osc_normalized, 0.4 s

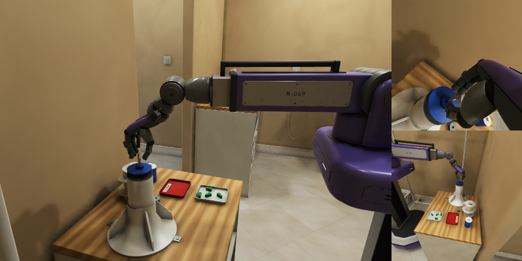R 660 119 285, 0 0 -100, 100 -1 0, 28, tips 15 28 121, 21 70 123, 4 71 123, -13 72 120, -28 74 107. Camera 304 723 584, 27 -91 -30, -96 -29 2

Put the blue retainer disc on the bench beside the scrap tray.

[0.002, -0.005, -0.051, 0.000, 0.000, 0.000, 0.28, 0.000, 0.000, 0.000, 0.000, 0.000, 0.000, 0.000, 0.000, 0.000, 0.000, 0.000, 0.000, 0.006, -0.008, 0.000]
